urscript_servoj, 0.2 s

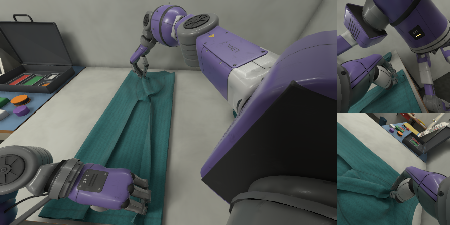R joints -49 139 66 25 134 -73 -63, 647 -431 49, -15 -10 -98, 74 65 -18, 0, tips 16 43 122, 19 57 125, 5 54 124, -13 51 122. L joints 93 25 -72 113 120 -75 -66, 264 -64 28, -35 -24 -91, 74 53 -42, 0, tips 18 -46 121, 23 -60 126, 4 -56 125, -13 -52 122. Torso joints 291. Base. Head -50 45. Camera 173 -62 375, 46 -54 -71, -77 -64 0
servoj([-0.8624, 2.4236, 1.1566, 0.4425, 2.3450, -1.2777, -1.1004]) # right
rq_move(255) # right
set_thumb([0.016, 0.043, 0.122]) # right
set_index([0.019, 0.057, 0.125]) # right
set_middle([0.005, 0.054, 0.124]) # right
set_ring([-0.013, 0.051, 0.122]) # right
servoj([1.6161, 0.4404, -1.2616, 1.9695, 2.0892, -1.3053, -1.1463]) # left
rq_move(255) # left
set_thumb([0.018, -0.046, 0.121]) # left
set_index([0.023, -0.060, 0.126]) # left
set_middle([0.004, -0.056, 0.125]) # left
set_ring([-0.013, -0.052, 0.122]) # left
set_torso([0.291])
set_base([0.000, 0.000, 0.0000])
set_head([-0.8712, 0.7845])

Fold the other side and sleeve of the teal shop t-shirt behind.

servoj([-0.8700, 2.4291, 1.1591, 0.4322, 2.3476, -1.2770, -1.1064]) # right
set_thumb([0.019, 0.066, 0.111]) # right
set_index([0.020, 0.039, 0.118]) # right
set_middle([0.005, 0.048, 0.121]) # right
set_ring([-0.013, 0.052, 0.122]) # right
servoj([1.6161, 0.4408, -1.2615, 1.9687, 2.0894, -1.3060, -1.1471]) # left
set_thumb([0.019, -0.066, 0.111]) # left
set_index([0.020, -0.041, 0.118]) # left
set_middle([0.005, -0.048, 0.121]) # left
